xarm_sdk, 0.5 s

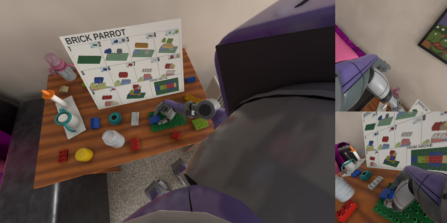R 295 -134 25, 10 76 -64, 98 -20 -8, 14, tips 16 28 124, 15 69 125, 7 45 62, -10 44 55. L 418 336 464, 41 -83 -39, -90 -43 -4, 96, tips 15 12 123, 21 -106 124, 4 -106 125, -13 -107 122. Base. Head -40 66. Camera 115 -38 551, 31 -26 -91, -64 -77 0
right.set_servo_cartesian([295.1, -133.6, 24.8, -172.9, -49.7, 73.0])
right.set_gripper_position(122)
right.move_thumb(16.0, 28.4, 123.6)
right.move_index(15.0, 69.3, 124.8)
right.move_middle(6.7, 44.9, 62.3)
right.move_ring(-10.1, 43.5, 55.3)
left.set_servo_cartesian([417.7, 336.4, 464.5, -174.6, -66.9, -69.7])
left.set_gripper_position(850)
left.move_thumb(15.0, 12.0, 123.1)
left.move_index(21.1, -105.6, 124.2)
left.move_middle(4.0, -106.2, 125.3)
left.move_ring(-12.5, -106.9, 121.5)
base.move(0.0, 0.0, 0.0)
head.move(-39.9, 66.0)

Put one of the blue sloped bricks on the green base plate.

right.set_servo_cartesian([294.6, -133.8, 7.4, -172.8, -49.6, 72.9])
right.set_gripper_position(1)
right.move_thumb(20.7, 67.7, 104.6)
right.move_index(22.8, 28.4, 105.4)
right.move_middle(6.7, 44.9, 62.2)
right.move_ring(-10.1, 43.6, 55.2)
left.set_servo_cartesian([418.1, 336.4, 464.3, -174.7, -66.9, -69.7])
